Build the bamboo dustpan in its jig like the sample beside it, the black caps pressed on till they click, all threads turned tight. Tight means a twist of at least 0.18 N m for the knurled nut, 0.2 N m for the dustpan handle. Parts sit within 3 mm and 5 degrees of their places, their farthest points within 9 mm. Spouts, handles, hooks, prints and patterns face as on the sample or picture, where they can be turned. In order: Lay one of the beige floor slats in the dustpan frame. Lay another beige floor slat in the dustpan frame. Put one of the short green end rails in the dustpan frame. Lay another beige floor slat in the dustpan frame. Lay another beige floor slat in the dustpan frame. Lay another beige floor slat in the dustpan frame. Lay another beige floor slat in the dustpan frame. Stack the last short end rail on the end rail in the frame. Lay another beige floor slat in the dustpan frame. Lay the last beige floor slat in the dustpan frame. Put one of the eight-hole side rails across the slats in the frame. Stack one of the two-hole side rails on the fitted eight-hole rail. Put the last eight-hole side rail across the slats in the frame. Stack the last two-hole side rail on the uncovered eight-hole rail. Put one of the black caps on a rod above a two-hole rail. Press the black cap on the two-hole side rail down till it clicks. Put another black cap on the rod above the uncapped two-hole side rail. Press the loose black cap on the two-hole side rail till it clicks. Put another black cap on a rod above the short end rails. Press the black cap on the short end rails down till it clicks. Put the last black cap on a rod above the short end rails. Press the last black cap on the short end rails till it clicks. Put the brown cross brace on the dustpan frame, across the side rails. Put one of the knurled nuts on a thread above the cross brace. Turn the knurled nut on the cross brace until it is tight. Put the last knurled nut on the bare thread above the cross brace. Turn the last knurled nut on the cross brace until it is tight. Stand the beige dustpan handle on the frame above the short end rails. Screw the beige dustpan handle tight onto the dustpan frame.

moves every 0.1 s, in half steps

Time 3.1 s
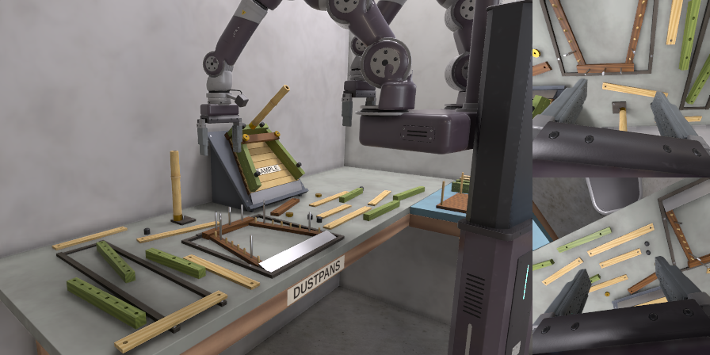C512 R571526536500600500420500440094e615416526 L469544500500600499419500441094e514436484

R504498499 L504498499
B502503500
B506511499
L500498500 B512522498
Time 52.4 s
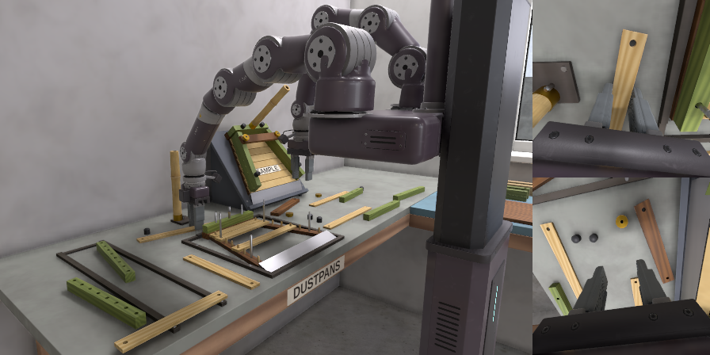C512 R530573558500600500424500565044e548451541 L446604519500600499560499420026e481499482

hold
L502492498
L502478498
L502454500502500502500
L504426499
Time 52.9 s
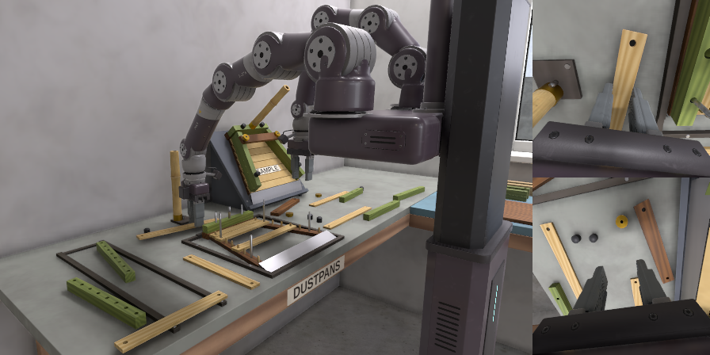C512 R529573558500600500424500565044e548451541 L446600519500600500560500420026e481494482

L517406493502498500500
L536398487
L563412477500494500500
L586434471498492498500
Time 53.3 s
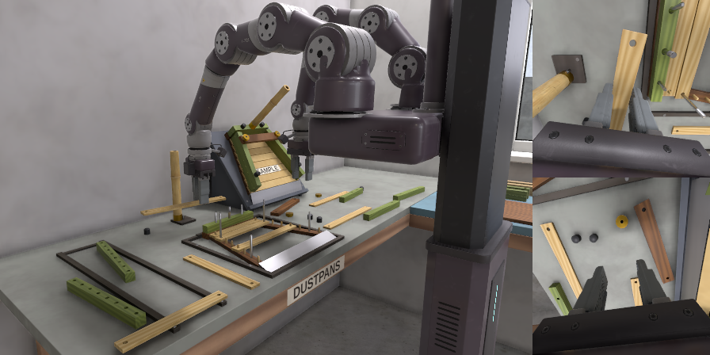C512 R530573558500600500424500565044e548451541 L452581517499600501562502421026e484471481

L603458463498492498500
L611476462498492498500
L612486459500490498500
L613490461500490498500
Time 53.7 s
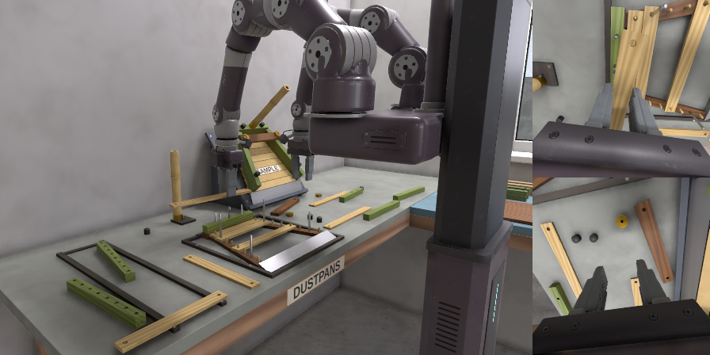C512 R530573558500600500424500565044e548451541 L474575510499600501567501425026e495457481

L613490461500490498500
L615490461498490498500
L614494459498490498500
L612504459500490498500
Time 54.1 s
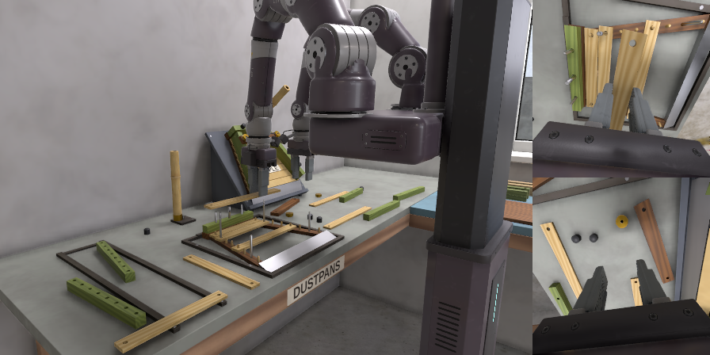C512 R530573558500600500424500565044e548451541 L497574502499600500572501430026e508450481

L599528466500492498500
L577560475500494500500
L547580482500496500500
L521582492
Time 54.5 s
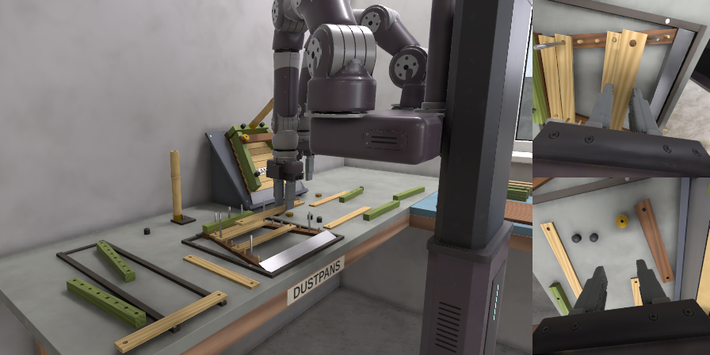C512 R530573558499600500424500565044e548451541 L513584497500600500575500434026e516457486

L505566495
Re498500500 L501542496e504546491
L502522498
hold
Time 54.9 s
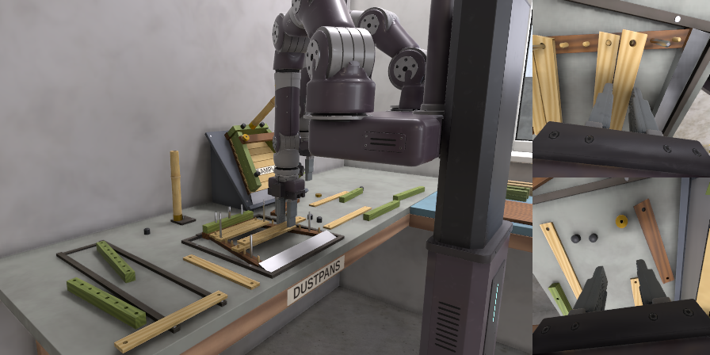C512 R530573558500600500424500565044e548451541 L514594497500600500575500434026e517468486

hold
hold
hold
L500506498500498500500
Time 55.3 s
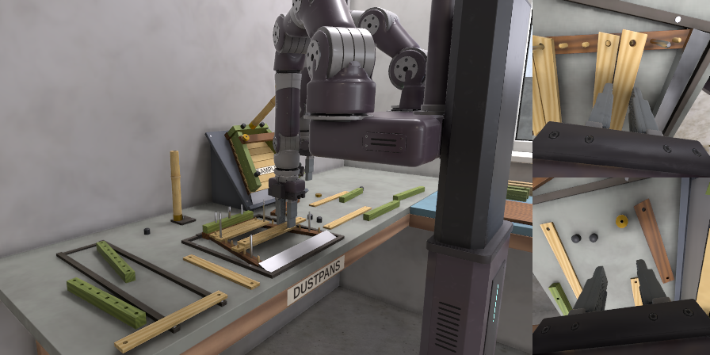C512 R530573558499600500424500565044e548451541 L514595497500600500575500434026e517468486

L499512496
L499516496
L500516498
L500516498
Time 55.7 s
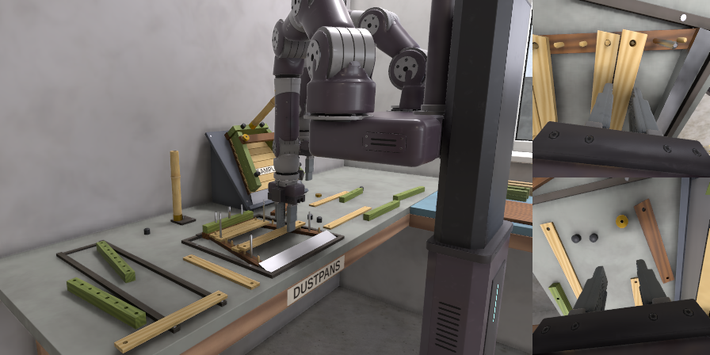C512 R530573558499600500424500565044e548451541 L514598496500600500576500435026e517471487

Re498502500 L500514500e501518496
L502510498
hold
hold
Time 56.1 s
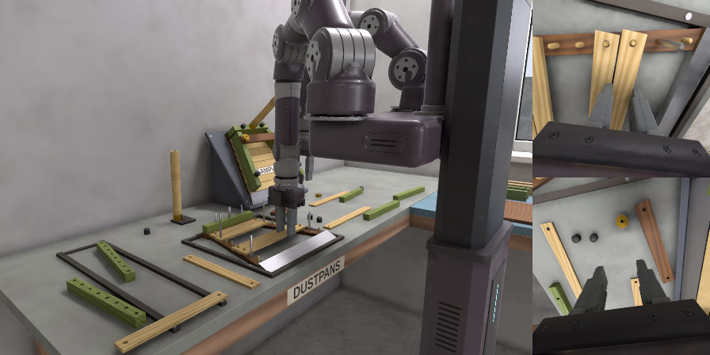C512 R530573558499600500424500565044e548451541 L514600497500600500576500435026e517473486

hold
L500498498500500500513
hold
hold
hold
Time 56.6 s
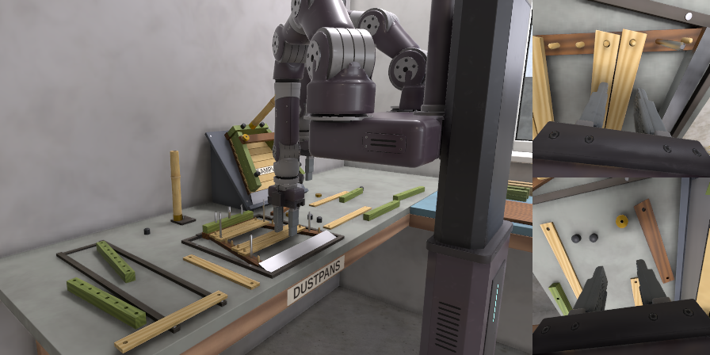C512 R530573558499600500424500565044e548451541 L513600496500600500576500435039e517473486

R505500495 L500492498500500500506
R512504487 L500480498
R523510473 L500458492
R538520456 L498434480
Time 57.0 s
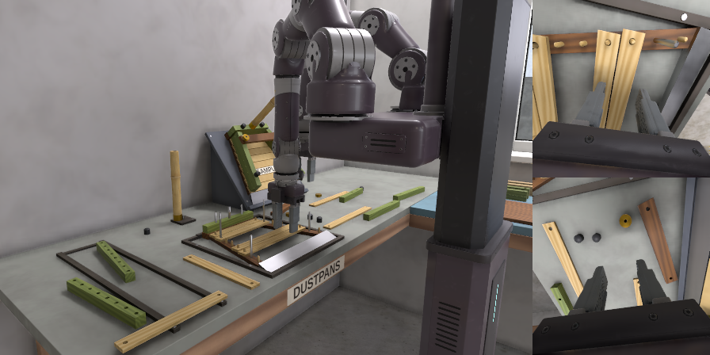C512 R532574556499600500424500565044e548451541 L513596496500600500576500435045e517469485

R553528440 L493428456
R564534430500500498500 L487440425
R565534428e498514498 L482464400e466460462
R564534430e500516498 L478486388498500500500e451484469
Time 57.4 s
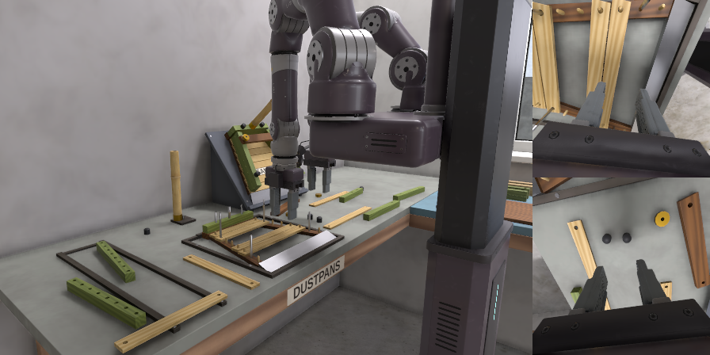C512 R544581543500600500424500565044e548455540 L511584483500600501576501435045e513457478

R557532438 L473500385
R550528445 L469504386
R537518460 L463504387
R525510473 L457504388
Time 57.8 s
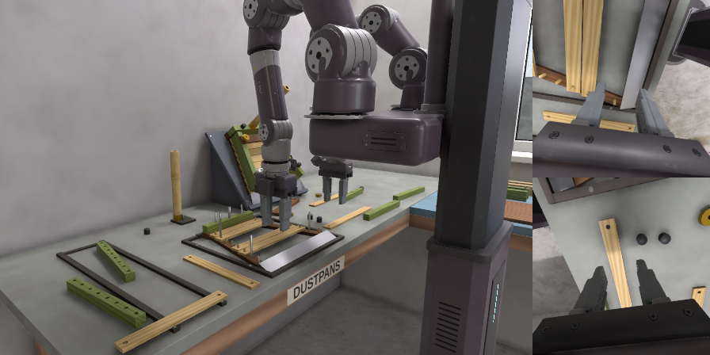C512 R553587533500600500424500565044e547461539 L506584463500600501576500434045e499457467

R513506485 L455504389
L452504391
L447504396
L443504399
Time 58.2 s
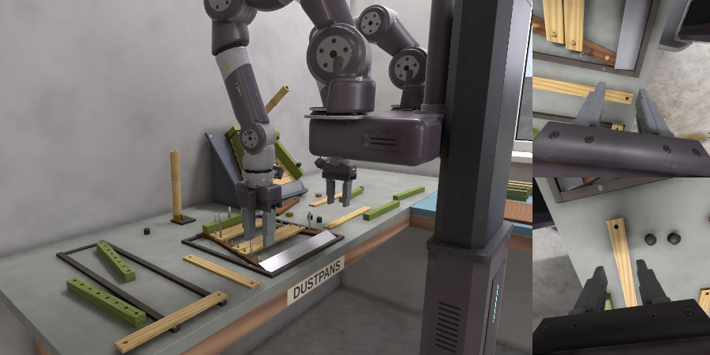C512 R556588531500600500424500565044e546463539 L494585439501600502576501435045e482459442

L439504400
L436504403
L435502407496502501500
Re490502510 L431502412e498498451
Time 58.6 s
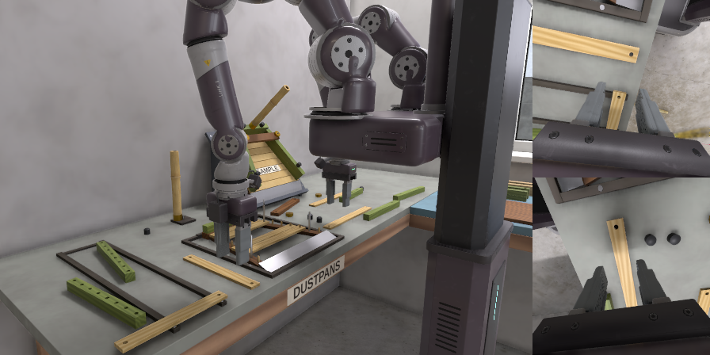C512 R556588531500600500424500565044e546463539 L481586419500600501575501434045e477459418

L435502419
L444502434
L460502451
L473500469
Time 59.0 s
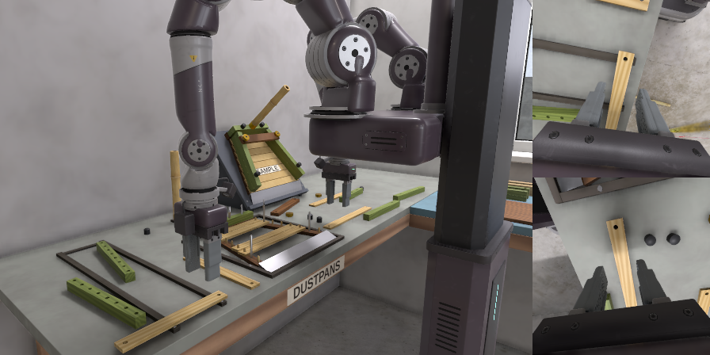C512 R556588531500600500424500565044e545463541 L470587405500600500575500434045e478460407

L486498482
L496498493
hold
hold
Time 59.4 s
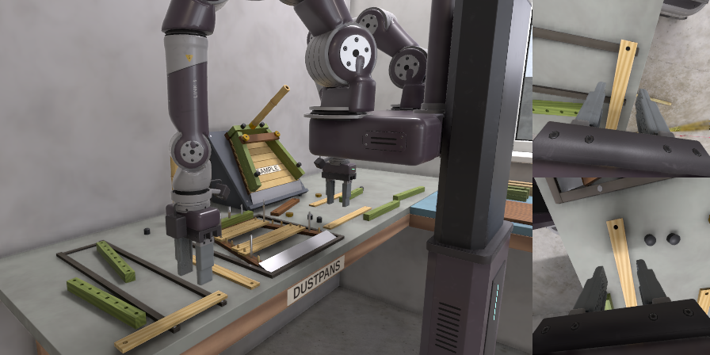C512 R556588531500600500424500565044e545463541 L468587403500600500575500434045e477460406

hold
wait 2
R504500501 L502498502
hold
hold
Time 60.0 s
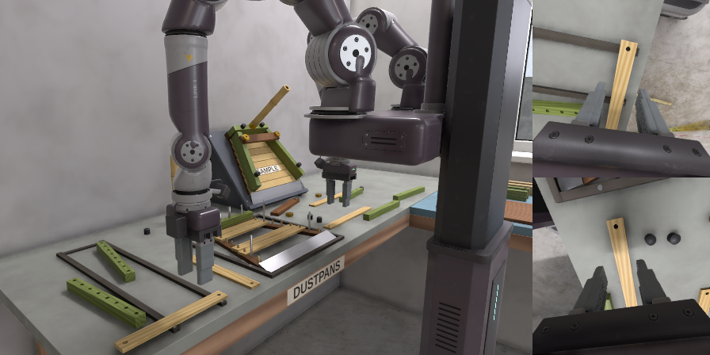C512 R556588531500600500424500565044e545463541 L468587403500600500575500434045e477460406

hold
R505506503
R507516507500500502500
R513534512
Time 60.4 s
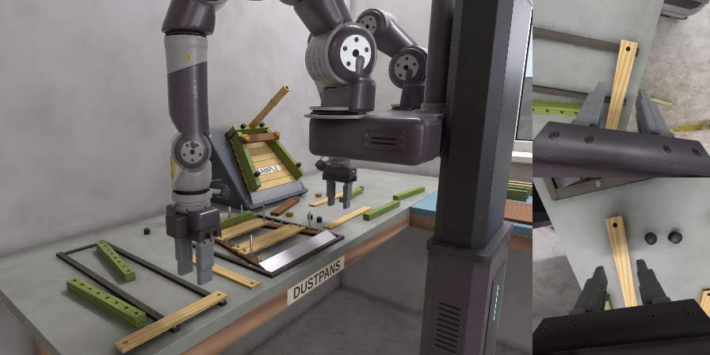C512 R557591532500600500424500565044e546465542 L468587403500600500575500434045e477460406

R515548515
R513552512
R507548505
R502534500
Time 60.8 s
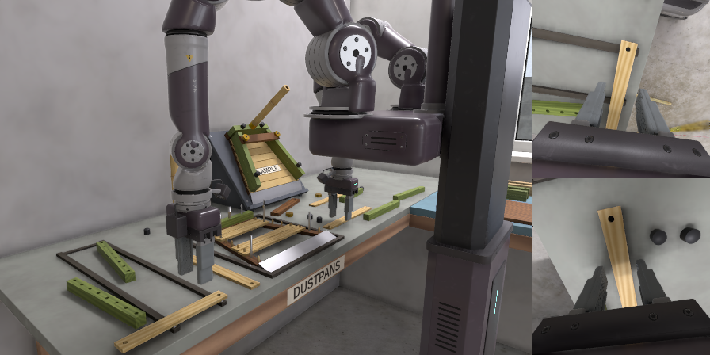C512 R558602534500600500424500565044e547476546 L468587403500600500575500434045e477460406

R502520500
R502508500
R502502500
hold
hold
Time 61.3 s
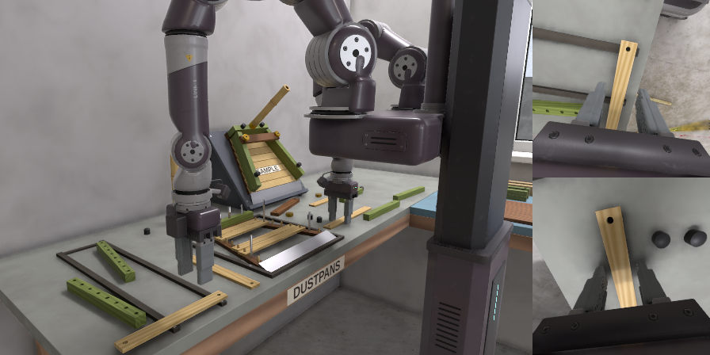C512 R558603534500600500424500565044e546479547 L468587403500600500575500434045e477460406

R502500500500500502460
R502500500500500502460
R502498500500500500473
hold
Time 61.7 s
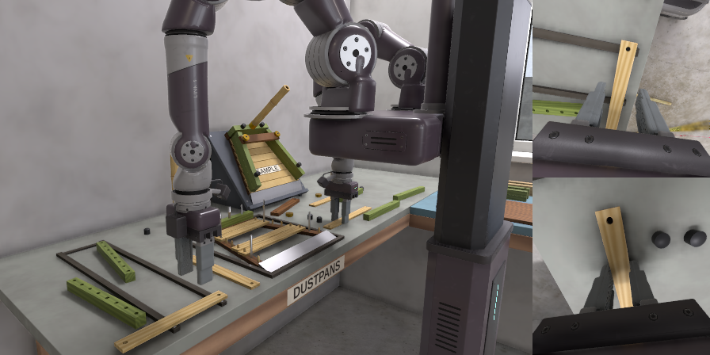C512 R558603534499600500424499565026e547479547 L468587403500600500575500434045e477460406

hold
Re488506513 Le502500500
hold
hold
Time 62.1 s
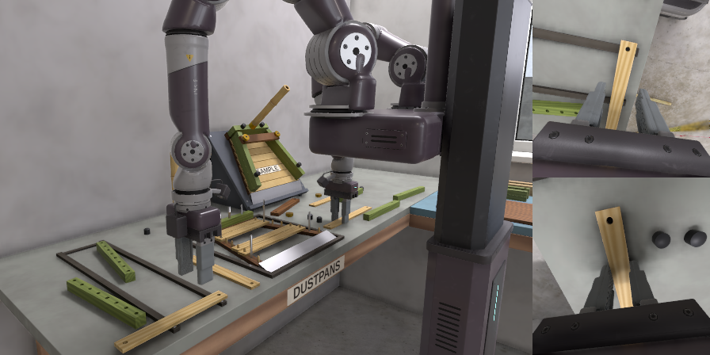C512 R558603534500600500424500565026e545480548 L468587403500600500575500434045e477460406

hold
L502498500
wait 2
R502492502
R502480502
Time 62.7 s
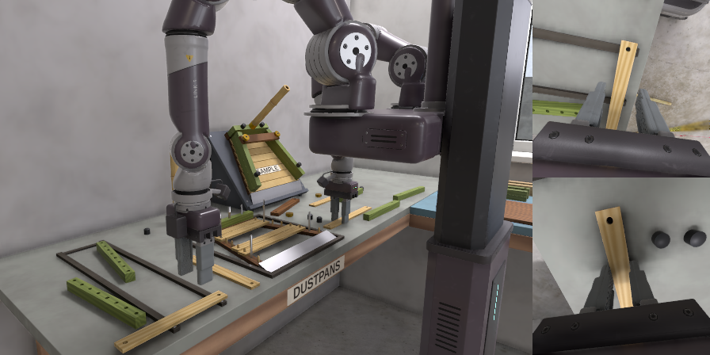C512 R558603534499600500424499565026e545479548 L468587403500600500575500434045e477460406

R498462490
R493444473
R485446446
R476462419
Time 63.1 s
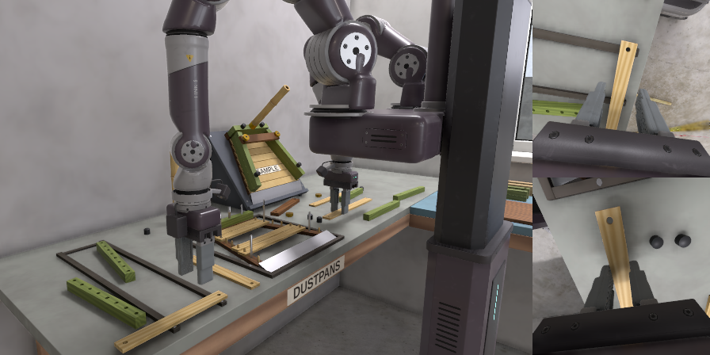C512 R556593528499600501424499565026e541470541 L468587403500600500575500434045e477460406

R467478405
R460486400500500500500
R456492401
R452492402
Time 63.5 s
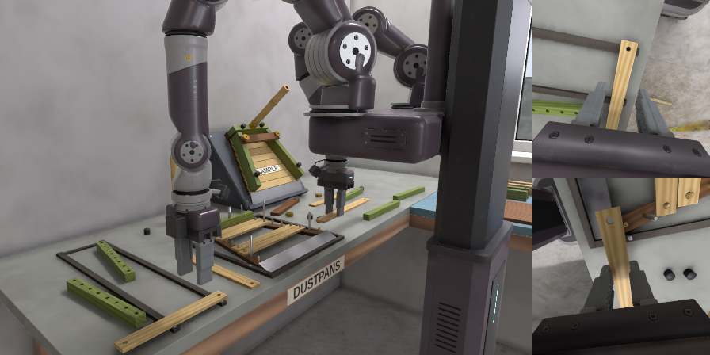C512 R548590508500600501424499565026e528467513 L468587403500600500575500434045e477460406

R445492407
R439492410
R430494416
R427494419
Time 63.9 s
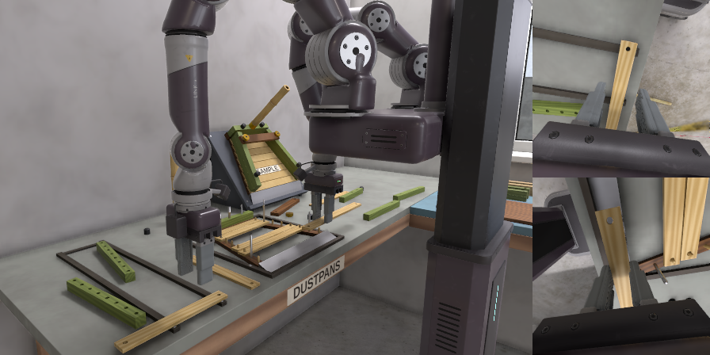C512 R538589491500600501424499565026e526463488 L468587403500600500575500434045e477460406

R422494424
R417492429
R428494445
R450496463e474500471 Le500498500
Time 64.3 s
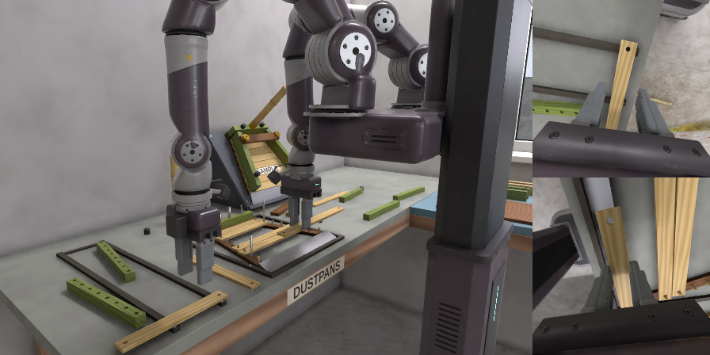C512 R520587475500600500424500565026e527461477 L468587403500600500575500434045e477460406

R466498474e475502478 Le500498500
R472500481e487504484 Le500498500
R472500483
R472500483
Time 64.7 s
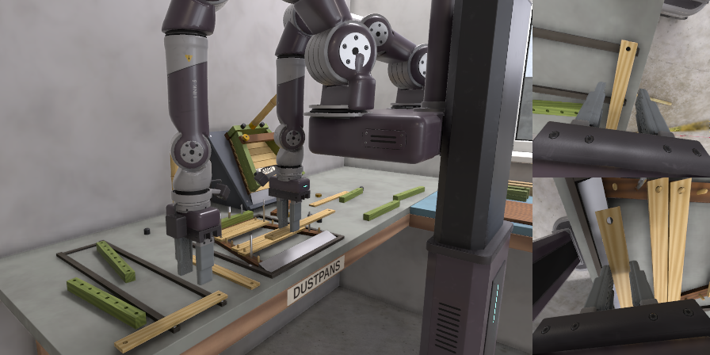C512 R513587470500600500424500565026e524461474 L468587403500600500575500434045e477460406

R471508479
R465524476
R472530481
R486526491
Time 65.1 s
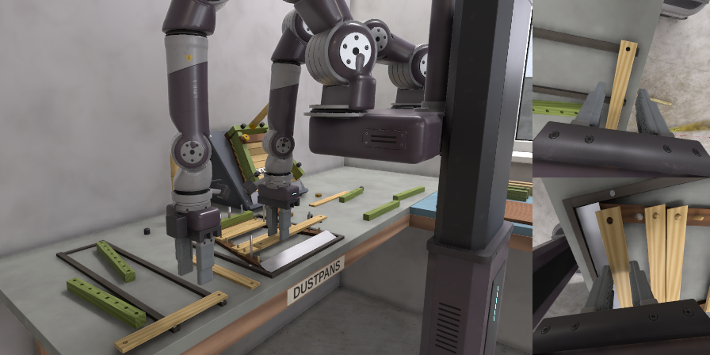C512 R506592465500600500424500565026e523467471 L468587403500600500575500434045e477460406

R498516498
hold
R502500502500500502500
R502498500
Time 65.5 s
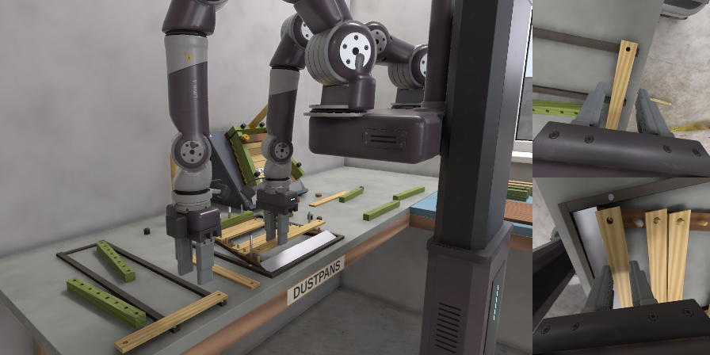C512 R505594465499600500424499565026e522469471 L468587403500600500575500434045e477460406

hold
hold
R502502500 L502504498
R502508500500500498500 L499510494
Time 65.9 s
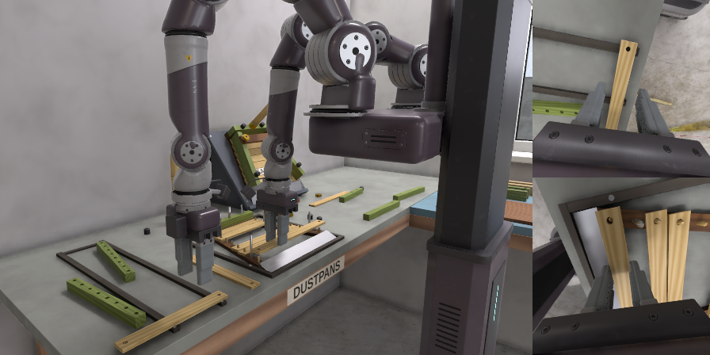C512 R505594465499600500424499565026e522469471 L468587403500600500575500434045e477460406

R502514500e496510501 L494526491e500530492
R502516500e496510501 L489542486e498546488
R502518502e496510499 L494552489500502500500e494554489
R502516500e496510499 L497550495e492552491
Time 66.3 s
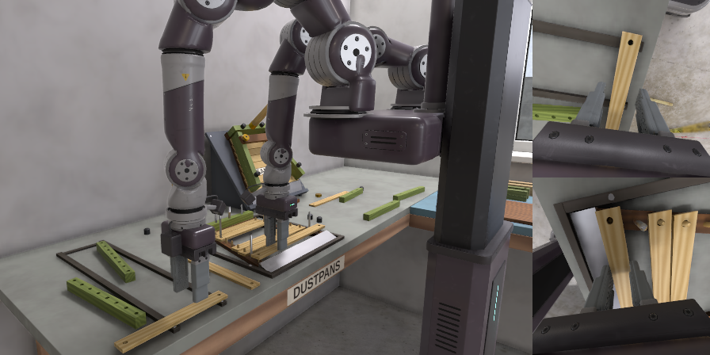C512 R505598465500600500424500565026e522473471 L466595400500600500575500434045e476469404

R502512500e497510496 L500540498e497542495
R502506502e500508498 L502526500
L504510501
L502502502
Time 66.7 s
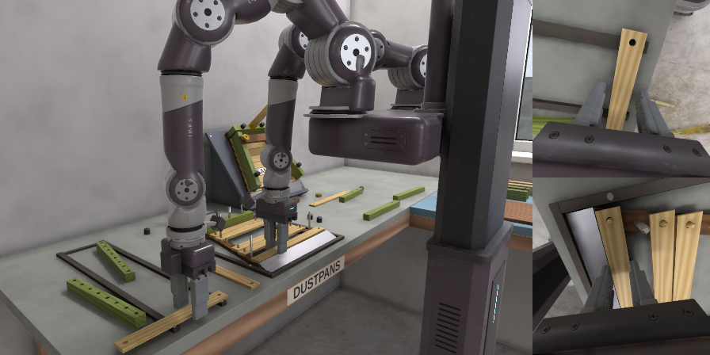C512 R505599465500600500424500565026e521474471 L466602400500600500574500433045e476475404

hold
hold
R502498500500500500513 L502498500500500500460
L502498500500500500460
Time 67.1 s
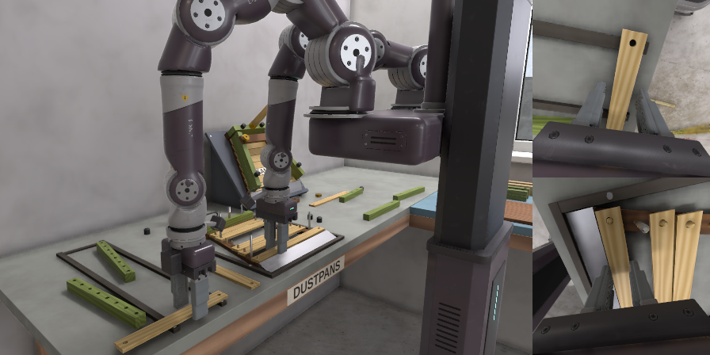C512 R505599465500600500424500565034e521475471 L466602400500600500574500433034e476475404

L502498502500500500466
hold
hold
R502490500 L502490500
R502478502 L502478500e511484504
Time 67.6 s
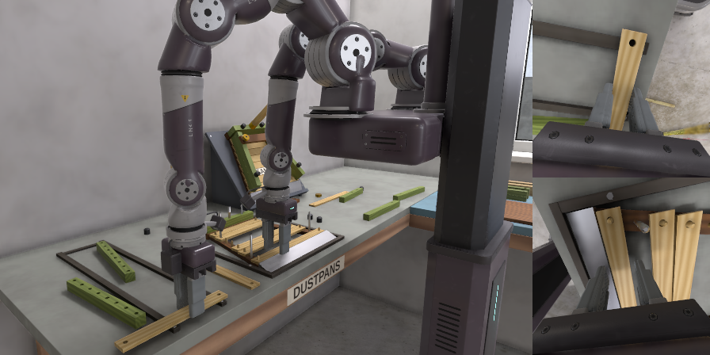C512 R505599465500600500424500565039e521474471 L466602400500600500574500433026e476475404

R506456509e502484502 L500462512e515468515
R511432524 L502446532
R520426551500498500500 L504448560
R528440580 L503462587
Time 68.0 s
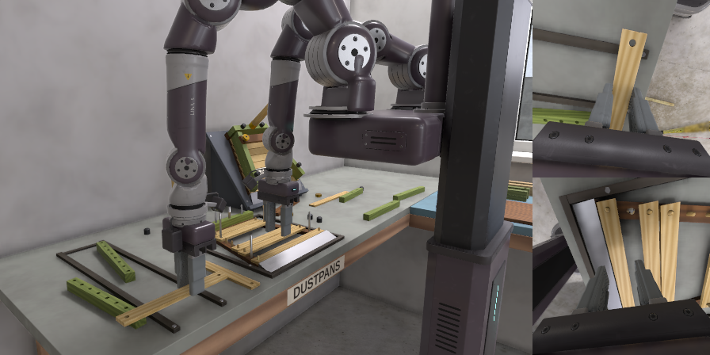C512 R507587470499600500424499565039e523462475 L465592406500600500574500433026e478466410

R536466599 L503480606e500484582
R538486609500498498500 L502490614e508496590
R540498610 L507494615e510496592
R540500610e497500558 L510494612e514500589
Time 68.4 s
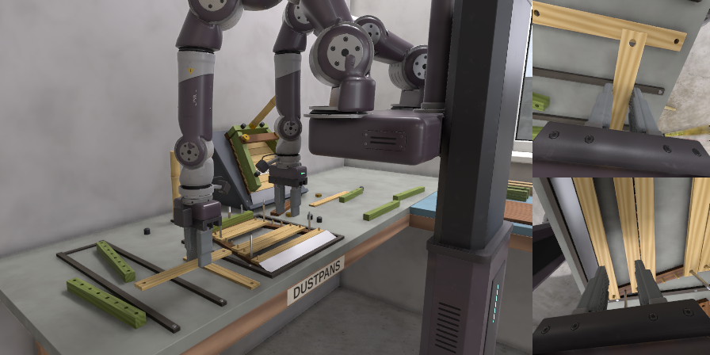C512 R514583491500600500423500564039e523457492 L466590428500600500574500433026e479463428

R540500610500498500500e504500603 L516496611e519500586
R541500612 L522496612e523500585
R545502611 L526496611e527500582
R548504609500498500500 L530496610502498500500
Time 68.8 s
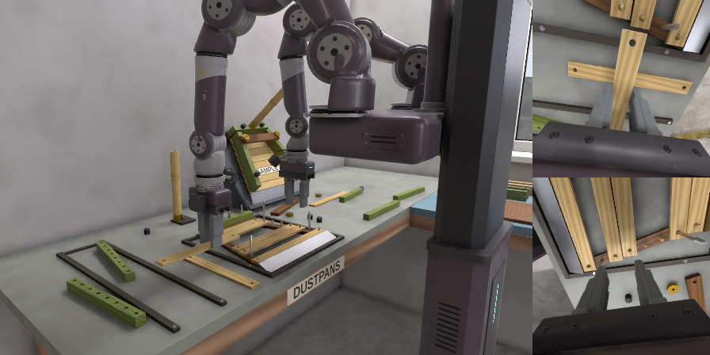C512 R522584514500600499422500563039e525457515 L469589451500600499574499433026e483463446

R550502606 L534494609
R551502604502498500500 L538494609
R551502604 L543496606
R553502604502498500500 L545496605
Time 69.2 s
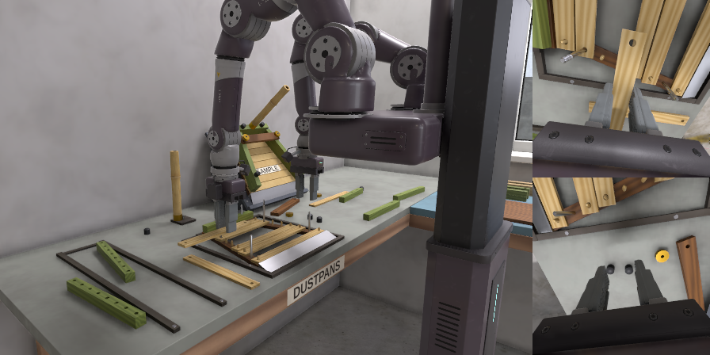C512 R532584536500600499421500562039e535457536 L476588473500600499575500434026e491463461

R557502603 L551496602
R559502602 L551494602
R563502600502498500500 L554498597
R564502597 L555502593
